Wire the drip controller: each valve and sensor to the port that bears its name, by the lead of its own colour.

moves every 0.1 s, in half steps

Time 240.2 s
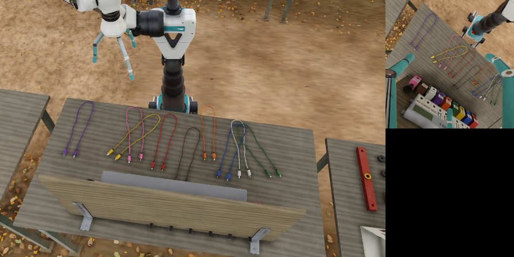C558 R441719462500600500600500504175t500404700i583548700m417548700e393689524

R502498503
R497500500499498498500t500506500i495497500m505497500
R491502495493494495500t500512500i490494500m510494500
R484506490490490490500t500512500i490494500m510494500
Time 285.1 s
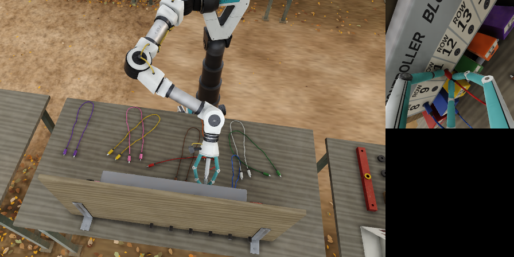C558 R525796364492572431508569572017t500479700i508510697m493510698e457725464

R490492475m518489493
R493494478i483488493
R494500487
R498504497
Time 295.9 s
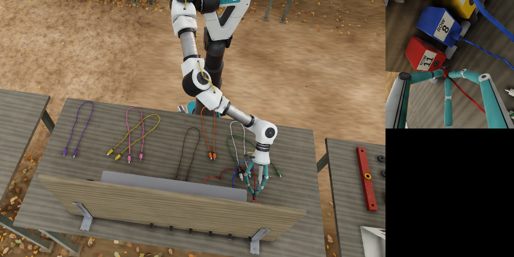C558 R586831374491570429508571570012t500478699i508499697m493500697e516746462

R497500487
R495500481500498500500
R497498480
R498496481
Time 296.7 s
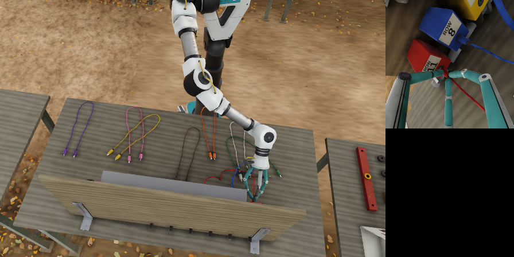C558 R585831368492571430508571570012t500478699i508501697m493501697e517746462

R492488473
R490488472
R489488470
R486488470
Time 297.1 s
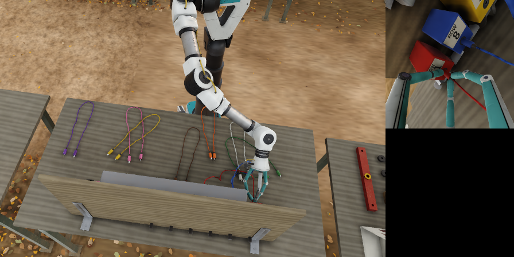C558 R585830366492571430507571571015t500478699i508506697m493507697e518745462

R486488470497502500500
R486490470
R487492474
R490498485e507498499
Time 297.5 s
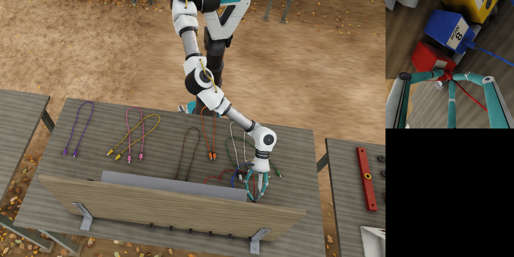C558 R585829365492571430508570571020t500478699i507511697m492512698e518745462

R493504495
R497508502
R499508508
R501508514
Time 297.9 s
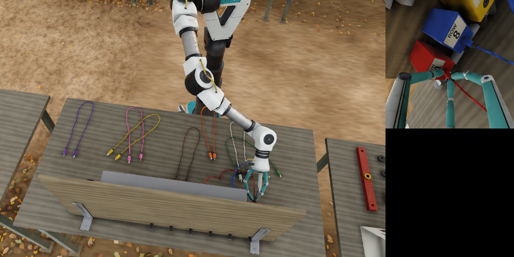C558 R585831366492571430508571570014t500478699i507505697m492506697e518745462

R504508518
R504506515
hold
hold
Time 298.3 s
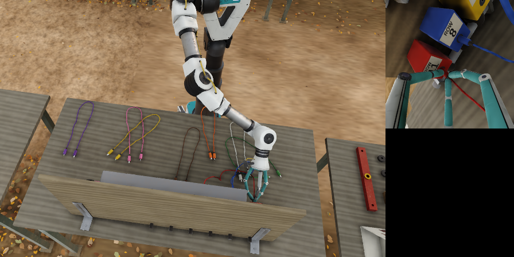C558 R585832367492570429508571570012t500478699i507499696m493500697e518746462

hold
Rt500504500i510512503m490510503
Ri511514504m488512503
R502496509t500503500i512515504m487514503
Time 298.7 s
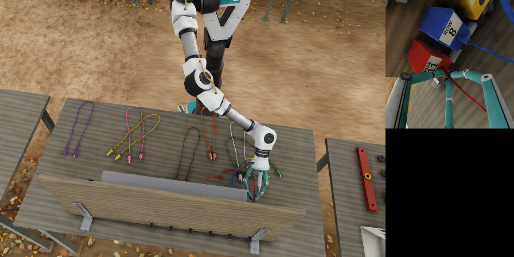C558 R585832367492570429508571570021t500480700i513508698m487507699e518746462

R502490516i505504502m495504502
R503484526t500502500i500498500m501499500
R504474548i498496499
R506464569i498497499m502498499
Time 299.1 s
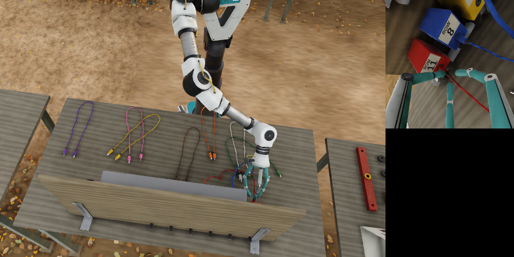C558 R586830371492570429508571570027t500482700i518510700m483511700e516745461

R506460595
R505462616500502500500e467480488
R503472630
R500480638501504502500
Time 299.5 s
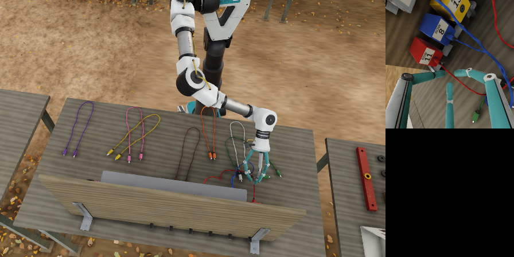C558 R587824389492570429509571569025t500482700i516509699m483510699e509742459

R486490636501506502500
R468496630
R437502614500506500500
R412504595500506500500e426508500
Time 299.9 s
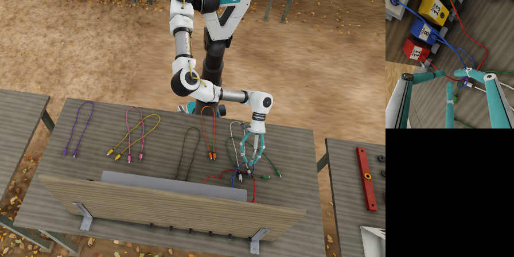C558 R582823411490570429510571569025t500482700i516509699m483510699e503744459

R389506573501506502500
R377506554501506502500
R370506539501508502500
R367506529
